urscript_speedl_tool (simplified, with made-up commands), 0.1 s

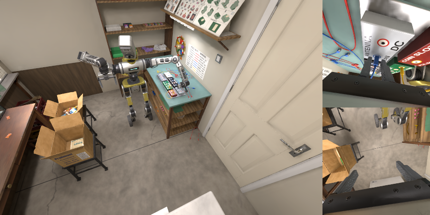R -451 689 906, 0 100 0, 92 0 38, 110. L 256 1016 1303, -24 75 61, -93 0 -37, 26. Base. Camera 1882, 2 73 68, 100 -2 0

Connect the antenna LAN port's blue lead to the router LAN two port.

right: speedl(in_tool([0.000, 0.000, 0.000, 0.00, 0.00, 0.00]), a=5)
right: rq_move(0)
left: speedl(in_tool([-0.103, -0.005, -0.144, -0.03, 0.13, -0.03]), a=5)
left: rq_move(195)
set_base([0.000, 0.000, 0.00])
